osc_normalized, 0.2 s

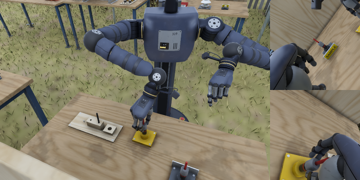R 581 -114 87, 0 0 -100, 80 -60 0, 28, tips 15 24 125, 24 67 126, 6 67 125, -10 43 56, -22 41 51. L 512 169 183, 36 -1 -93, -77 56 -31, 28, tips 15 -17 125, 15 -76 125, 6 -43 74, -10 -40 66, -21 -39 59. Base. Camera 1086 -73 705, -76 -11 -64, -10 99 -4

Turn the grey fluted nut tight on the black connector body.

[-0.004, 0.002, 0.000, -0.004, 0.003, 0.696, 0.32, 0.000, 0.008, 0.000, 0.000, 0.006, -0.003, 0.000, 0.006, 0.000, 0.000, -0.010, 0.027, 0.002, -0.009, 0.020, 0.000, 0.000, 0.000, 0.000, 0.000, 0.000, 0.42, 0.000, 0.000, 0.000, 0.000, 0.000, 0.000, 0.000, 0.000, 0.000, 0.000, 0.000, 0.000, 0.000, 0.000, 0.000, 0.000, 0.000, 0.000]
